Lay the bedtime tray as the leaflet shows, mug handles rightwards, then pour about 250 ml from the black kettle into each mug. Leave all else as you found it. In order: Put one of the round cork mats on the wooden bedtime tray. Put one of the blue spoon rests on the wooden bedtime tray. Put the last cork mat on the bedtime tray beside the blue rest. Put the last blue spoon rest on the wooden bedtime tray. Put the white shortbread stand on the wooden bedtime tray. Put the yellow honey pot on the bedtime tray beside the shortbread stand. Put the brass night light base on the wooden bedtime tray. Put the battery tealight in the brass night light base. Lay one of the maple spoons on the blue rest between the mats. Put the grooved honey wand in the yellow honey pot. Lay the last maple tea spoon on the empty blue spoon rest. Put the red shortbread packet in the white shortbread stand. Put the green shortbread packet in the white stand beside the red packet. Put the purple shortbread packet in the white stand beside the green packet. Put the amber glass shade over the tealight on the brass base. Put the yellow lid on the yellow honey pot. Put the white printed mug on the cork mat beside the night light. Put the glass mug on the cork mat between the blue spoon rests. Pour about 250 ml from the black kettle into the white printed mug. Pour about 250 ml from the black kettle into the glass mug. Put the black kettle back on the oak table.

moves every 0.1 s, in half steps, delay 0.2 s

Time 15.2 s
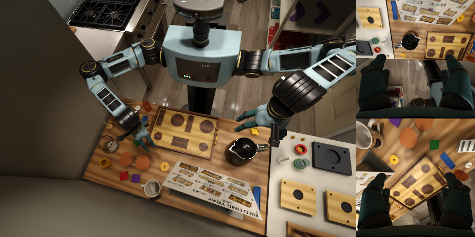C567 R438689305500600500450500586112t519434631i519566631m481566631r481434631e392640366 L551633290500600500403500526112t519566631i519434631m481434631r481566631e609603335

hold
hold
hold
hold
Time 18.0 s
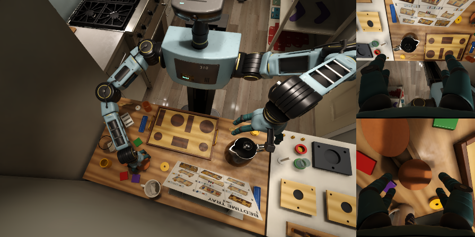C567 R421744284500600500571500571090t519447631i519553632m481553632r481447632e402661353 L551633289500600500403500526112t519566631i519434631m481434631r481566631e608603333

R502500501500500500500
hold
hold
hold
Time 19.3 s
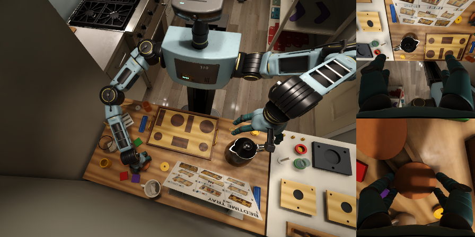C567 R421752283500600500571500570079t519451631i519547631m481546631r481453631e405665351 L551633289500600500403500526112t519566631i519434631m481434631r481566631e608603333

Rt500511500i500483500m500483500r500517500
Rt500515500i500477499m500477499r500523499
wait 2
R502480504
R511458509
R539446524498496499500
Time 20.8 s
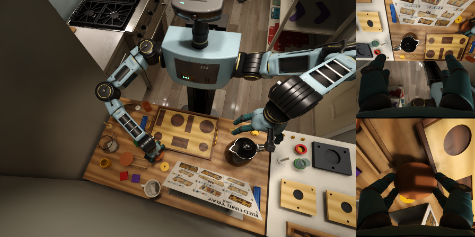C567 R450742299500600499561501579076t519453631i519546631m481545631r481454631e402662353 L551633289500600500403500526112t519566631i519434631m481434631r481566631e608603333

R636496577501478498500e551512456
R634496576501478498500
R636496577501480498500
R634498576501480498500
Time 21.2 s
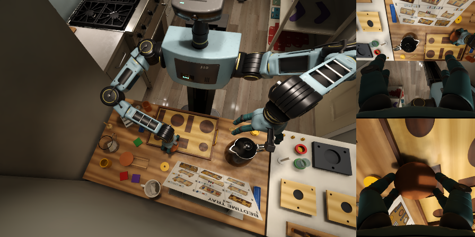C567 R469742310499600500552501585076t519453631i519546631m481545631r481454631e407664348 L551632289500600500403500526112t519566631i519434631m481434631r481566631e608603333

R635498579501480498500
R633498578500480500500
R633496578500480500500
R629496573498480499500
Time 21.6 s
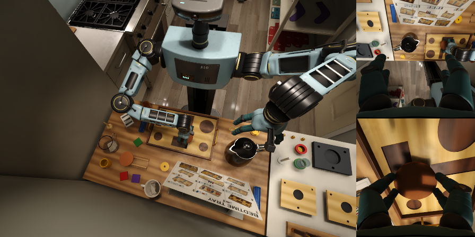C567 R492742322500600500542500591076t519453631i519546631m481545631r481454631e420668340 L551633289500600500403500526112t519566631i519434631m481434631r481566631e608603333

R621498567499482497500
R596506557499484497500
R571514544501488498500
R543526529
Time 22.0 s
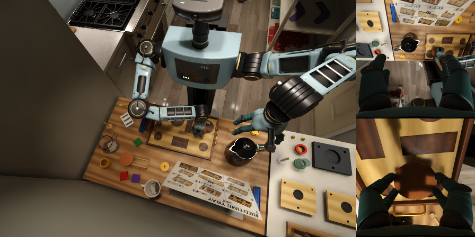C567 R515742336499600500530501595076t519453631i519546631m481545631r481454631e442673335 L551633289500600500403500526112t519566631i519434631m481434631r481566631e608603333

R523530516
R509524508
hold
hold
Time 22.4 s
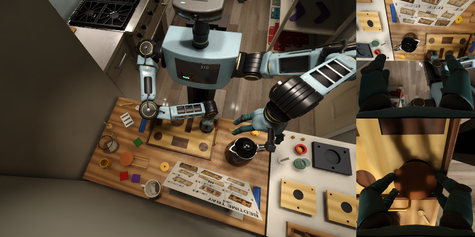C567 R523745340499600500526500596076t519453631i519546631m481545631r481454631e448676335 L551633289500600500403500526112t519566631i519434631m481434631r481566631e608603333

hold
hold
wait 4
R497508501498500499500
R497516501
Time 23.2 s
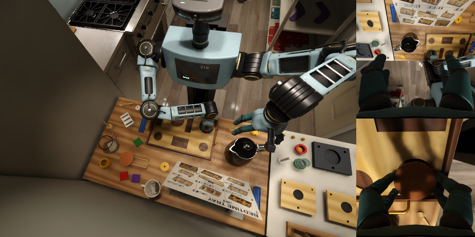C567 R523747340500600500526500596076t519453631i519546631m481545631r481454631e449676336 L551633289500600500403500526112t519566631i519434631m481434631r481566631e608603333

R497520501
R497518501
R497516501
R499514502t500510501i500484500m500484500r500516500
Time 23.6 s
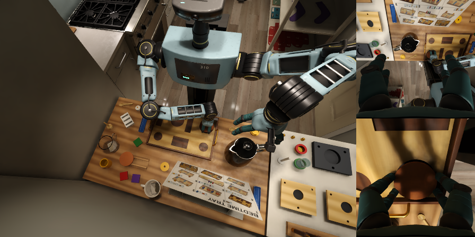C567 R523749340500600500526500596076t519453631i519546631m481545631r481454631e449677336 L551633289500600500403500526112t519566631i519434631m481434631r481566631e608603333

Rt500503500i500494500m500495500r500505500
R499502502t500499500i500501500m500501500r500499500
R499498502t500497500i500503500m500503500r500497500
R499496502t500495500i500505500m500505500r500495500
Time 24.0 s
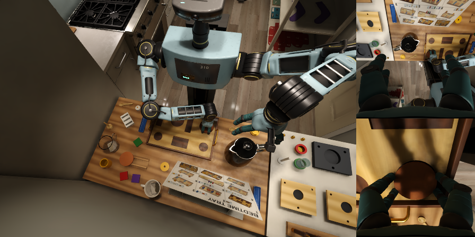C567 R523752340500600500526500596077t519453631i519546631m481546631r481454631e449678337 L551633289500600500403500526112t519566631i519434631m481434631r481566631e608603333

Rt500494500i500506500m500506500r500494500
Rt500497500
Ri500502500r500498500
Rm500501500
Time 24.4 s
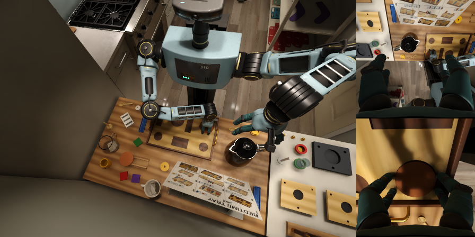C567 R523751340500600500526500596089t519447631i519553631m481552631r481447631e449678337 L551633289500600500403500526112t519566631i519434631m481434631r481566631e608603333

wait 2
R493478500i500501500m500501500r500499500 L510514487t500488500i500512500m500512500r500488500e507520485
R483460497500498500500 L522530469e514532478
R449460483500494500500 L538552446t500489500i500511500m500511500r500489500e517542476
R416472469500490500500 L550568430t500489499i500510499m500510499r500490499e518542478
R383486458500486500500 L556578421500498500500t500489500i500511500m500511500r500489500e517542480
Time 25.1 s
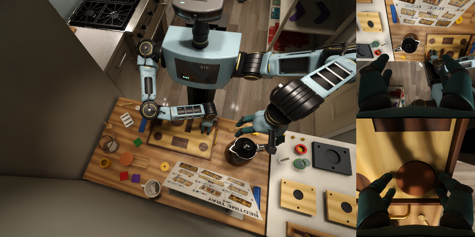C567 R521747339500600499526501597090t519447631i519553631m481553631r481447631e445676336 L553635286500600500403500526096t519555631i519444632m481444632r481556631e610606331

R367492453500484500500 L558582418t500489500i500511500m500511500r500489500e513538480
R358494452502484501500 L559582416498498499500t500488500i500512500m500512500r500488500
R357494449502484501500e386450536 L563584414t500488500i500511500m500511500r500489500
R357496449500484500500 L563584414t500488500i500511500m500511500r500489500e502544471
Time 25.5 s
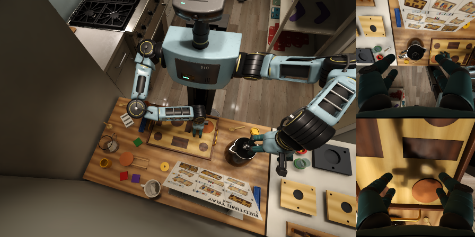C567 R506745333501600499519500598090t519447631i519553631m481554631r481447631e431671337 L561646275499600501403499525074t519544631i519454631m481454631r481546631e612612328

R357496449499484502500 L563584414t500488500i500512500m500512500r500488500
R357496449499484502500 L563586414497498498500t500488500i500512500m500512500r500488500
R357496449501484503500 L559590416t500488500i500512500m500512500r500488500e485542460
R357496449500484500500 L555596423t500489500i500513500m500513500r500487500
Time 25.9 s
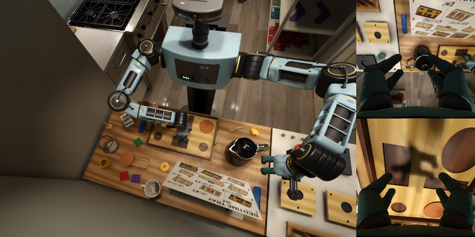C567 R480744323501600500509500600090t519447631i519553631m481554631r481447631e409662346 L573662259499600501403499525043t519528631i519468631m481468631r481532631e612619322

R357496449500484500500 L549598432t500494500i500512500m500512500r500488500
R357496449499484502500 L540592447t500496500i500506500m500506500r500494500
R356496448499484502500 L530580460i500502499m500502499r500498499e487540475
R356496448499482502500 L521570473t500494498i500507497m500507497r500494497
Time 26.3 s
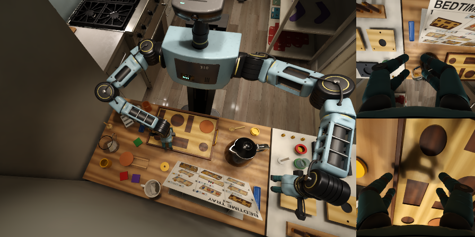C567 R457744314501600500500500600090t519447631i519553631m481554631r481447631e398657356 L582678246500600501403500524018t519516631i519482632m481482632r481518631e609626317

R357496449499482502500 L515562479497498501500t500499500i500502500m500502500r500498500
R357496449499482502500 L512560484
R357496449499484502500e491492515 L510558487i500499501m500499501
R357496449499484502500e497494505 L508560491
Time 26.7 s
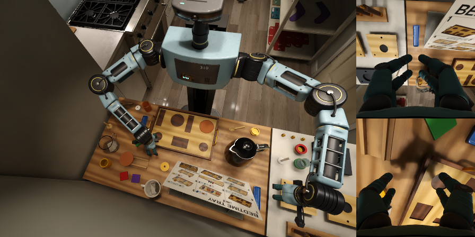C567 R433743305501600500490500600090t519447631i519553631m481554631r481447631e393655363 L585690241500600500403500524010t519513631i519486630m481486630r481514630e608631314

R360496449499484502500e504498493 L507560493
R367496453499484502500 L505560496
R379498456499486502500 L504560498
R410506468499488502500 L503560499
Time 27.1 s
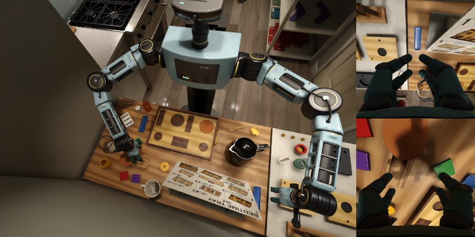C567 R413743297501600500482500598090t519447631i519553631m481554631r481447631e393654364 L587699239500600500403500523012t519514631i519485631m481485631r481515631e607634312

R440514479 L502560501
R470516491 L501560503
L501560503
L501562503
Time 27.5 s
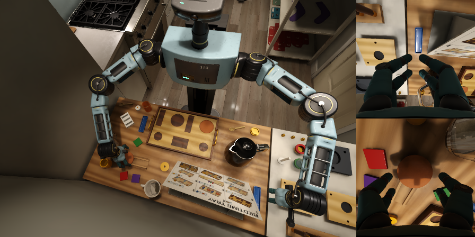C567 R395744291501600501475500597090t519447631i519553631m481554631r481447631e395657360 L587710238500600500403500523012t519514631i519485631m481485631r481515631e606638311

L501562503
L501562503
L501560503
L498560503
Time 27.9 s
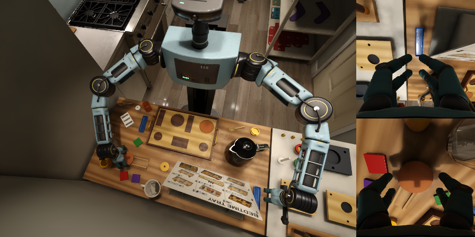C567 R394745290500600500475500597090t519447631i519553631m481554631r481447631e395657360 L587719238500600500403500523012t519514631i519485631m481485631r481515631e605642310

L498560503
L500560504
L501560503
L501560503
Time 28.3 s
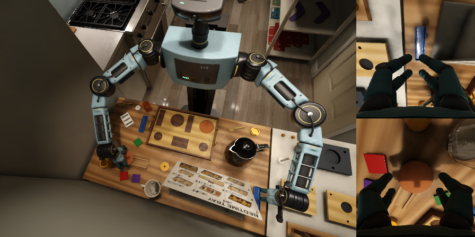C567 R394745290500600500475500597090t519447631i519553631m481554631r481447631e395657360 L587730238500600500403500523012t519514631i519485631m481485631r481515631e602646308

L501560503
L499556502
L501550503
L498532503
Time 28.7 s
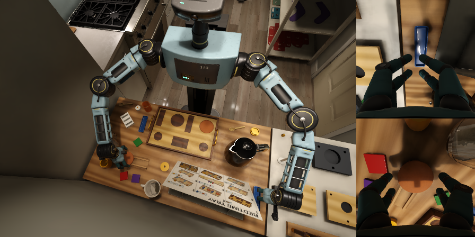C567 R394745290500600500475500597090t519447631i519553631m481554631r481447631e395657360 L587741238500600500403500523012t519514631i519485631m481485631r481515631e598653306

L500516504
hold
hold
hold
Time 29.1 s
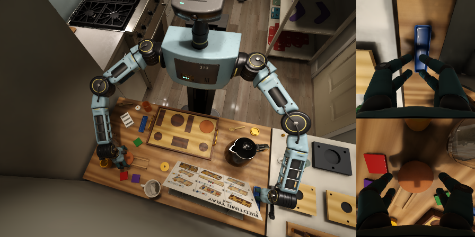C567 R394745290500600500475500597090t519447631i519553631m481554631r481447631e395657360 L587747238500600500403500523012t519514631i519485631m481485631r481515631e597656306

hold
hold
hold
L500496504
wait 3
R503512502 L504514505
